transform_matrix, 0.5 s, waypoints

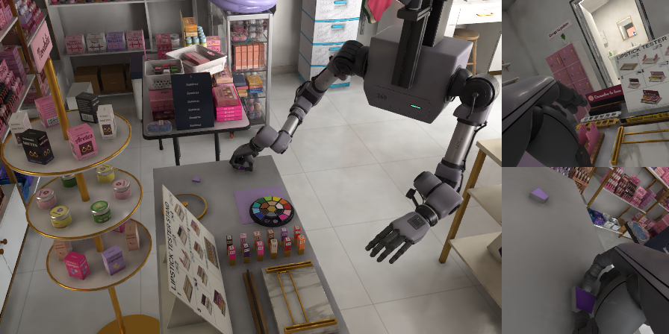R 282 -541 -1, 0 0 -100, 19 -98 0, 13, tips 15 26 108, 22 64 110, 5 43 74, -11 40 66, -27 38 59. L 571 188 222, 43 -34 -84, -86 13 -49, 96, tips 15 12 123, 26 -105 124, 5 -106 125, -16 -106 122, -40 -102 103. Base. Camera 1460 426 1102, -64 -50 -58, -62 79 0
right matrix: 0.981 0.194 0.001 0.282 0.194 -0.981 0.000 -0.541 0.001 0.001 -1.000 -0.001; gripper: 0.013; thumb: 0.015 0.026 0.108; index: 0.022 0.064 0.110; middle: 0.005 0.043 0.074; ring: -0.011 0.040 0.066; little: -0.027 0.038 0.059
left matrix: -0.276 -0.859 0.431 0.571 -0.933 0.131 -0.336 0.188 0.232 -0.494 -0.838 0.222; gripper: 0.096; thumb: 0.015 0.012 0.123; index: 0.026 -0.105 0.124; middle: 0.005 -0.106 0.125; ring: -0.016 -0.106 0.122; little: -0.040 -0.102 0.103
base: 0.000 0.000 0.000

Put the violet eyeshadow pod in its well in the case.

right matrix: 0.975 0.223 0.001 0.287 0.223 -0.975 0.000 -0.536 0.001 0.000 -1.000 0.021; gripper: 0.000; thumb: 0.016 0.033 0.107; index: 0.022 0.059 0.107; middle: 0.005 0.043 0.069; ring: -0.011 0.040 0.061; little: -0.027 0.038 0.054
left matrix: -0.276 -0.859 0.431 0.570 -0.933 0.131 -0.336 0.188 0.232 -0.494 -0.838 0.222
